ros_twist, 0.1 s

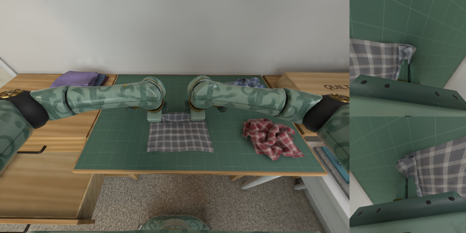R 542 -79 842, 38 1 -92, -92 0 -38, 4. L 538 71 839, 38 -1 -93, 93 -1 38, 3. Base. Head 0 52. Camera 178 0 1281, 62 0 -78, 0 -100 0

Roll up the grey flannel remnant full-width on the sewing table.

right_twist: {linear: {x: -0.048, y: -0.001, z: -0.003}, angular: {x: -0.02, y: -0.68, z: -0.03}}
right_gripper: {position: 0.006}
left_twist: {linear: {x: -0.051, y: -0.001, z: -0.006}, angular: {x: 0.03, y: -0.67, z: -0.01}}
left_gripper: {position: 0.000}
cmd_vel: {linear: {x: 0.000, y: 0.000}, angular: {z: 0.00}}
head: {pan: 0.00, tilt: 0.00}
